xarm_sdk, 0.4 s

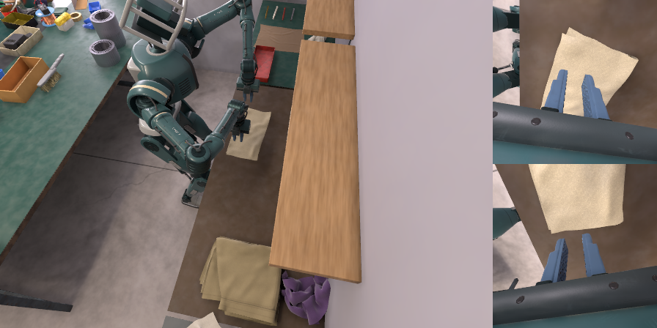R 370 -132 901, 0 0 -100, 100 0 0, 22. L 371 138 895, 1 0 -100, 100 0 1, 22. Base. Camera 548 -892 1929, -9 52 -85, 98 18 0
right.set_servo_cartesian([370.3, -132.5, 901.1, 180.0, 0.2, 90.1])
right.set_gripper_position(167)
left.set_servo_cartesian([370.8, 138.3, 894.7, 179.7, 0.0, 89.9])
left.set_gripper_position(167)
base.move(0.0, 0.0, 0.0)

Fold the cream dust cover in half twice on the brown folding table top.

right.set_servo_cartesian([369.9, -132.5, 901.6, 180.0, 0.1, 90.1])
left.set_servo_cartesian([368.6, 140.6, 884.4, 179.6, 0.0, 86.8])
left.set_gripper_position(8)
base.move(0.0, -0.1, 0.0)
